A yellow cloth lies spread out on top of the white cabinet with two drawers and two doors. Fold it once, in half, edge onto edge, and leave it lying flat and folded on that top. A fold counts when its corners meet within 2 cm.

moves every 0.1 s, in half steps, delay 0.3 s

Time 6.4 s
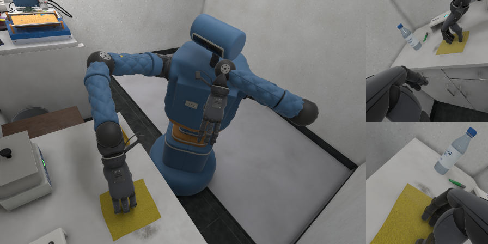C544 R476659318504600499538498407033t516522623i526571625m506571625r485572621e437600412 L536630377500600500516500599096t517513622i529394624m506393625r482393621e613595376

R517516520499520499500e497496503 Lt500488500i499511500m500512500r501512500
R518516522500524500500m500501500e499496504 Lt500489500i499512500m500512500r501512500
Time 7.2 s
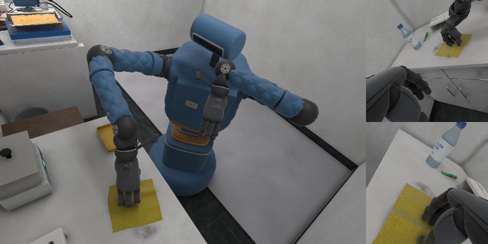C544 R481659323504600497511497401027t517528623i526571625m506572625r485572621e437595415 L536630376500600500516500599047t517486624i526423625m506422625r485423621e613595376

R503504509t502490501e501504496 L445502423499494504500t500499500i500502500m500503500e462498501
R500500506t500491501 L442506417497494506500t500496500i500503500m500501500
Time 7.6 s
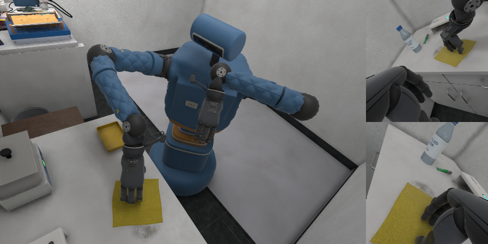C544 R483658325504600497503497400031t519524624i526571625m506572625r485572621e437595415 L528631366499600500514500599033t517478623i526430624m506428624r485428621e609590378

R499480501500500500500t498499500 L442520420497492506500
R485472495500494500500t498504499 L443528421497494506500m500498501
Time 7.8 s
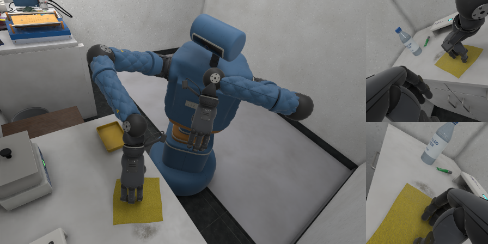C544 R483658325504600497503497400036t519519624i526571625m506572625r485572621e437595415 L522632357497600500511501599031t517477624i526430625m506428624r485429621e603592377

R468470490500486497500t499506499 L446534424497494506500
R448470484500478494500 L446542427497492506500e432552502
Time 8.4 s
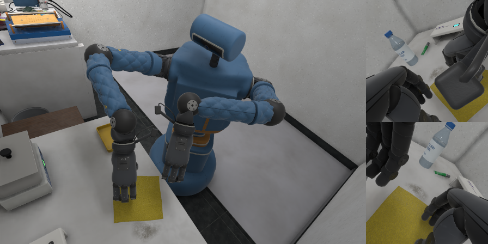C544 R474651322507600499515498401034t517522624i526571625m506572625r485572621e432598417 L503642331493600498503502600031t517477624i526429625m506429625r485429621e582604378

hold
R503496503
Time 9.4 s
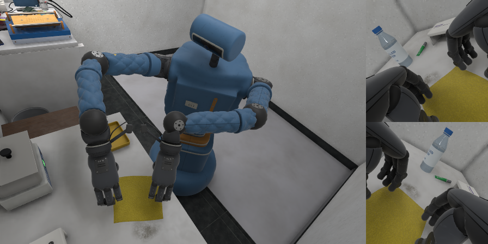C544 R467650320511599499528496404033t517522624i526571625m506572625r485572621e431603417 L497649324490599497500503600032t517477624i526429625m506429625r485429621e577608379

hold
R501500501 L503500503
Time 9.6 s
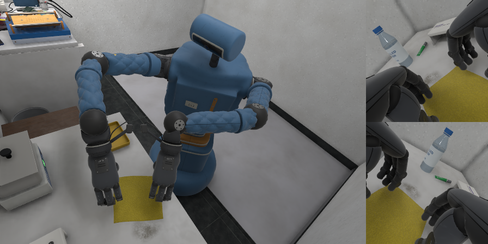C544 R467650320511599499528496404033t517522624i526571625m506572625r485572621e431603417 L498649324490599497500503600032t517477624i526429625m506429625r485429621e577608379

R504510499501502501500 L506512500
R509522497 L507524496
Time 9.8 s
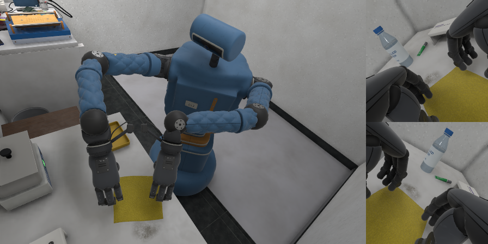C544 R468650320510599499528496404033t517522624i526571625m506572625r485572621e431603417 L498649324490599497500503600032t517477624i526429625m506429625r485429621e577608379

R511526497 L509528494
R510526499 L506524497
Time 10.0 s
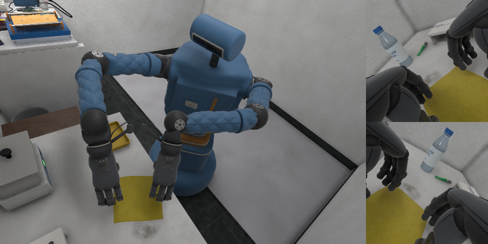C544 R468651319510599500528497404033t517522624i526571625m506572625r485572621e431603416 L498650324490599497500503600032t517477624i526429625m506429625r485429621e577608378

R507520499 L506522500
R506516500 L504520501
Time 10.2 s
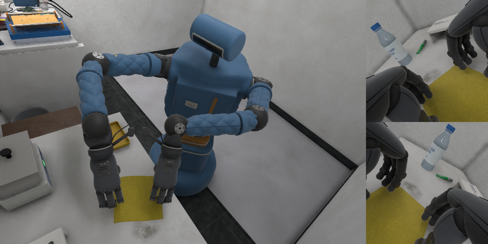C544 R469654319510599500528497404033t517522624i526571625m506572625r485572621e431604416 L499654323490599497500503600032t517477624i526429625m506429625r485429621e578610378

R503516503 L504518501
R503518503 L503516503
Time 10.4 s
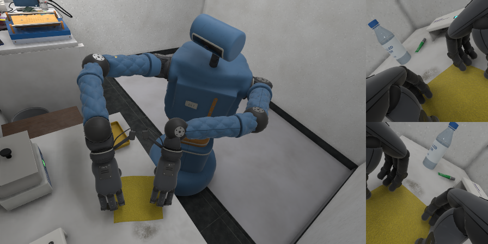C544 R469657318510600500528497404033t517522624i526571625m506572625r485572621e432605415 L499656323490599497500503600032t517477624i526429625m506429625r485429621e578611377

R500512503 L503512503
Rm500499500
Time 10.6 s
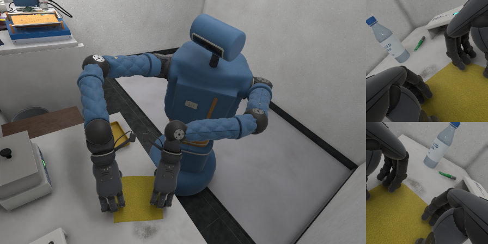C544 R470658318510599500528497404033t517522624i526571625m506572625r485571621e432605415 L499658323490599497500503600032t517478624i526429625m506429625r485429621e579612377

hold
hold
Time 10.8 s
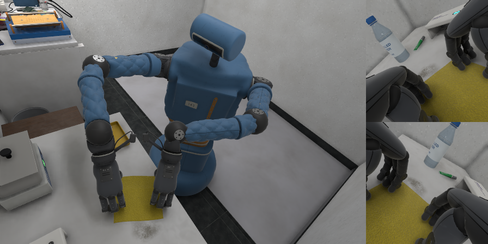C544 R470658318510599499528497404033t517522623i526571625m506572625r485571621e432606415 L499658323490599496500504600031t517477623i526429625m506428625r485429621e579613377

Rt500504500i500495500m500495500r500495500 Lt499496500i500505500m500505500r500505500
hold
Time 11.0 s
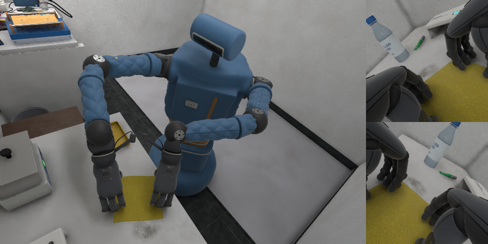C544 R470658318510599500528497404033t517522623i526571625m506571624r485571621e432606414 L499658323490599497500503600031t517477623i526429625m506429624r485429621e578613377

Ri500495500m500495500r500494500 Lt500496500i500505500m500505500r500505500
R501510501t500504500i500495500m500496500r501494500 Lt500496500i500505500m500505500r500505500
Rt500504500i500495500m500496500r500494500 Li500505500r500505500
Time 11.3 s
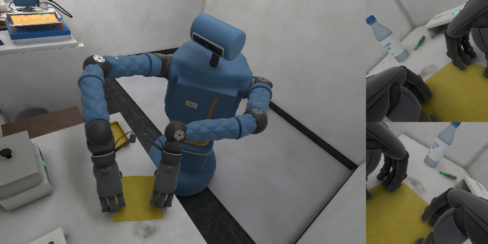C544 R470658318510599500528497404029t517523624i525569625m506568624r485569621e432606414 L499658323490599497500503600028t517476623i525431625m506431624r485431621e578613377

Rt500505500i499495500m500496500r501494500 Lt500496500i500505500m500504500r500505500
Rt500505500i499495500m500496500r501494500 L503510500t500496500i500505500m500504500r500506500
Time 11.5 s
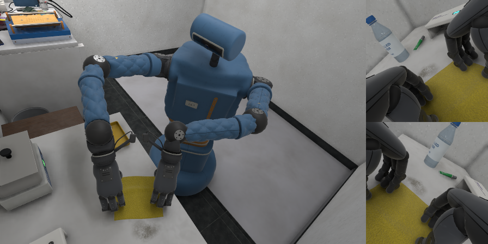C544 R470658318510599500528497404025t517524624i525566625m506566624r486566621e432606414 L499658323490599497500503600024t517475623i525434625m506434624r486434621e578613377

Rt500505500i499494500m500496500r501494500 Lt500496500i500505500m500504500r500506500
Rt500505500i499494500m500496501r501494500 Lt500496500i500505500m500504500r501506500
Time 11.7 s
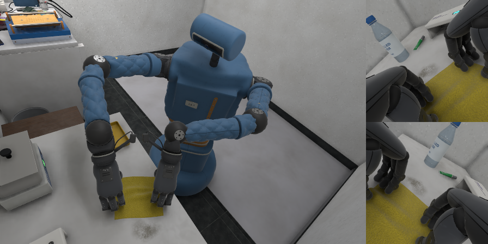C544 R470658318510600500528497404021t517526624i525562625m506563624r486562621e432606414 L499658323490599497500503600019t517473623i525438625m506437624r486437621e578613377

R500508503t500505500i499494500m500496501r501494500 Lt500496500i499505500m500504500r501506500
Rt500505500i499494500m500496500r501494499 Lt500496500i499506500m500504500r501506500
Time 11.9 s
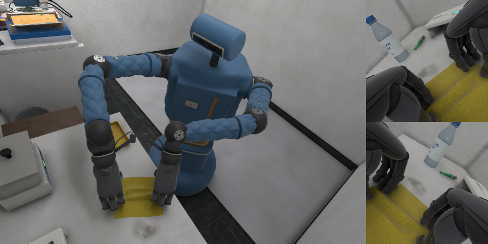C544 R470658318510599500528497404016t517528624i525559625m506561624r486558621e432606414 L499658323490599497500503600015t517472623i525441625m506439624r486441621e578613377

R500510503t500505500i499493499m500495500r500494499 Lt500496500i499506499m500504500r501506500
Rt500506500 Lt500496500i499506499m500504500r500505499
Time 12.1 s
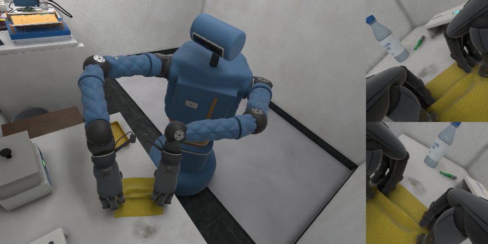C544 R470658318510599500528497404010t517531624i524556625m506558624r487554621e432606414 L499658323490599497500503600010t517470623i524444625m506442624r487445621e578613377

Rt500506500m500496501 Lt500496500i500505499m500504500
Rt500506499m500496500 Lt500496500m500504500
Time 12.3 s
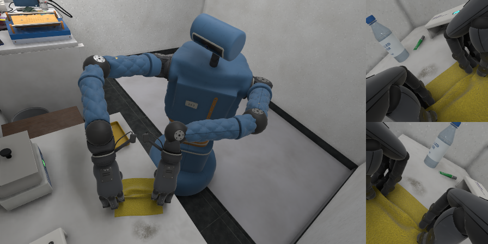C544 R470658318510599500528497404005t517533624i524552625m506555624r487550621e432606414 L499659323490599497500503600005t517468623i524447625m506444624r487448621e578613377

Rt500507499m500495500 Lt499500500m500504500
Rt500504499m500500499 Lm500504500
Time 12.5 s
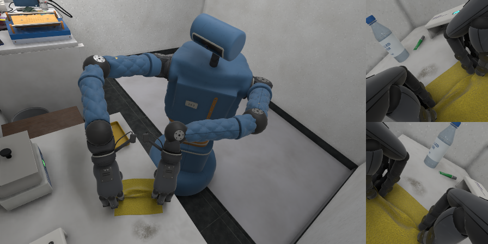C544 R470658318510599499528497404000t517536624i524549624m506553624r487548621e432606414 L499659323490599497500503600001t517466623i524450625m506447624r487452621e578613377

R499512504t502517494i499491496m500497498 L503512503t500491497i500505498m500501499
Rt504529487i499484492m500493496 Lt502478492i499512495m500503497
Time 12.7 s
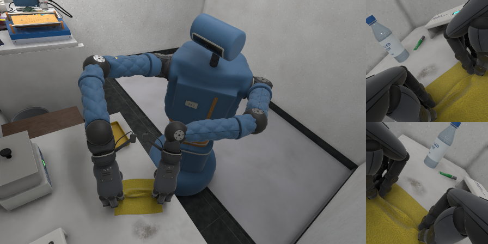C544 R470658318510599499528497404000t517537624i524549625m506550624r487547621e432606414 L499658323490599497500503600000t517466624i524450625m506449624r487452621e578613377

Rt505537481i498478489m500489495 Lt504466485i498519491m500507496
Rt505534482 Lt505464483i498521489m500508496
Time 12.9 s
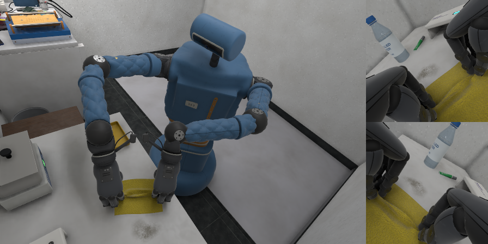C544 R470658318510599499528497404000t517538624i524549624m506551624r487547621e432606414 L499658323490599496500504600000t517466624i524451625m506451624r487452621e578613377

R500512503 L503510500
R503512503 L501512499i498522489m500507496
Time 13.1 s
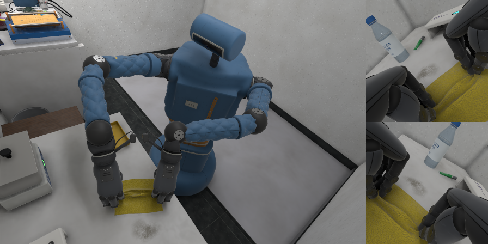C544 R470659318510599499528496404000t516542623i523547624m506550624r487547621e432606414 L499659323490599497500503600000t517464623i524450625m506451623r487452621e578613377

L500512500
Lm500508496
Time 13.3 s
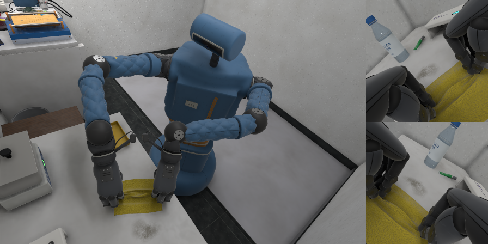C544 R470658318510599499528496404000t515542623i523546624m506550624r487547621e432606414 L499659323490599497500503600000t517462623i524449625m506452623r487452621e578613377

Lt505466482i498524488
hold
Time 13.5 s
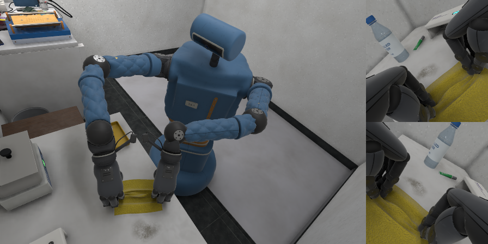C544 R470659318510599499528496404000t513543622i523546623m506549624r487547621e432606414 L499659323490599497499503600000t517462623i524449625m506452623r487452621e578613377

Lt505465482
hold
R500504503 L501504501499500499500
R501492504500500500500 L500490503
R500474503493500498500 L500472500492500497500
R501452499482500498500 L503452497480500497500
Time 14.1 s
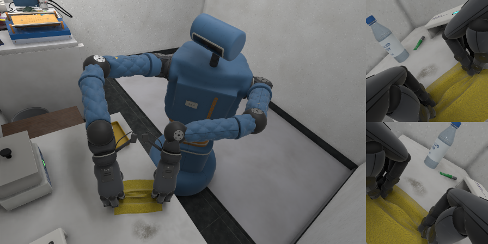C544 R470658318510599499528497404000t514543622i523546623m506550624r487547621e432606414 L499659323490599496499504600000t517462623i524449625m506452623r487452621e578613377

R503452500482500498500 L506454500480500497500e500488503
R504476501490500498500 L506476500490500498500e499500501
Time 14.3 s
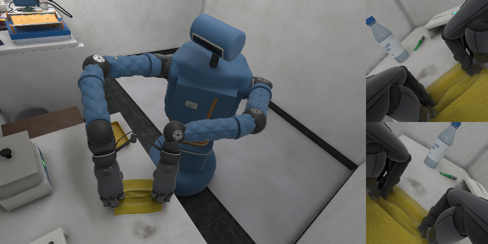C544 R470657318511599498527495404000t513543622i523546623m506550625r487547621e431605415 L498657322491599494500506600000t517462623i524449625m506452623r487452621e577611378

R503496500 Le494508500
hold
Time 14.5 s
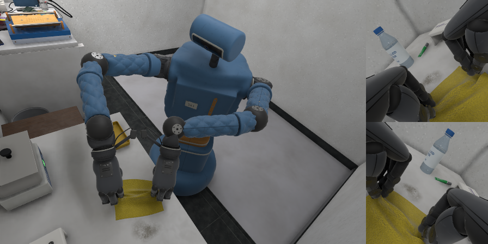C544 R470651317511599490527487405000t513543622i523546623m506550625r487547621e430603418 L499651322493599486500514599000t517462623i524449625m506452623r487452621e578609378

Rt504508498i500499499m500498499r500504500 L501498504
hold
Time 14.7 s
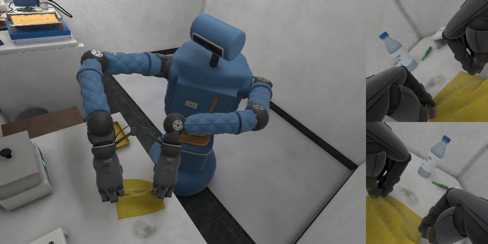C544 R470651317511599489528486405000t513543622i523546623m506550625r487547621e429603418 L499651321493599485500515599000t517462623i524449625m506452623r487452621e578609378

Rt505515494i500494496m500496497
Rt503512495i500494497m500497498
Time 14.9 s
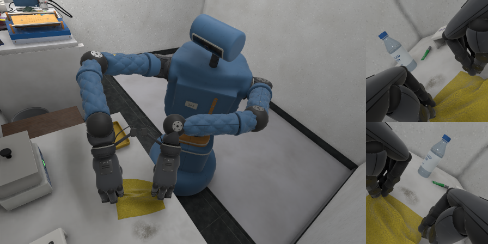C544 R470651317511599489527486405000t514543623i524548624m506550625r487548620e429603418 L498651321493599485500515599000t517462623i524449625m506452623r487452621e578609378

Rt503510496i500495498m500497498
Rt502506497i500497499m500498499
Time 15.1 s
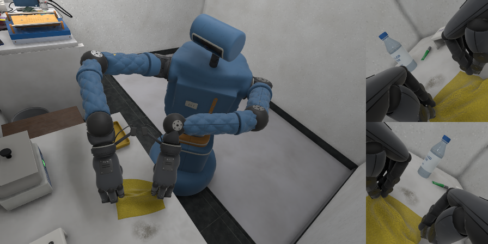C544 R470651317511599489527486405000t515543623i524550624m506551625r487551620e429603418 L498651321493599485500515599000t517462623i524449625m506452623r487452621e578609378

Rt501499500i500501500m500499500
Rt501499499m500500499
Rm500500499
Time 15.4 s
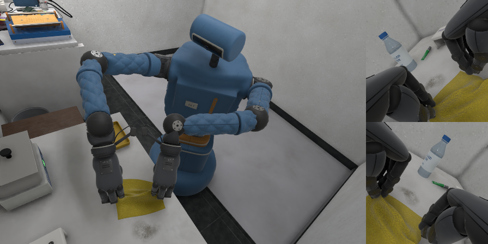C544 R470651317512599489527486405000t515543622i524551624m506552625r487551621e429603418 L498651321493599485500515599000t517462623i524449625m506452623r487452621e578609378

Rm500500499
Rt501501500m500500501
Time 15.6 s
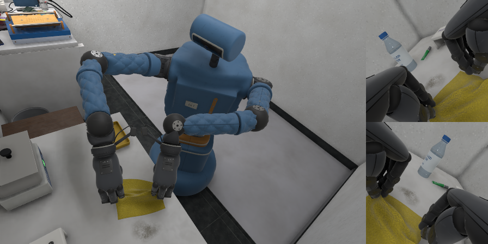C544 R470651317512599489527486405000t515542622i524551624m506552625r487551621e429603418 L498651321493599485500515599000t517462623i524449625m506452623r487452621e578609378

hold
Rm500499500
Ri500499500
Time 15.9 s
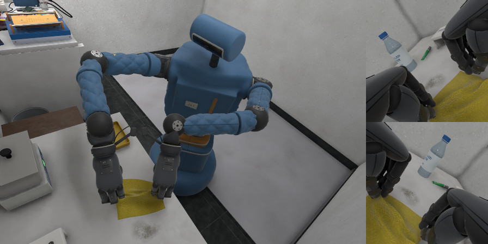C544 R470651317511599489527486405000t515541622i524552625m506552625r487551621e429603418 L498651321493599485500515599000t517462623i524449625m506452623r487452621e578609378

hold
hold
L503498503
hold
hold
Rm500499500
Rt501502500
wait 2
Rm500498499
